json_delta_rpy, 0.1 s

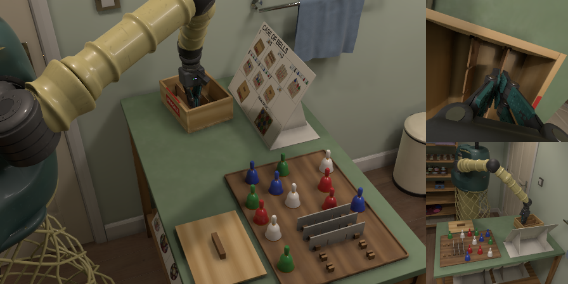R 778 99 70, 0 0 -100, -97 26 0, 2. Base. Camera -190 -1130 1125, 51 59 -62, 74 -67 -4

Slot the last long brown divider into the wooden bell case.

{"arm": {"position": {"x": 0.6, "y": 0.1, "z": -3.2}, "grip": 0.00}}
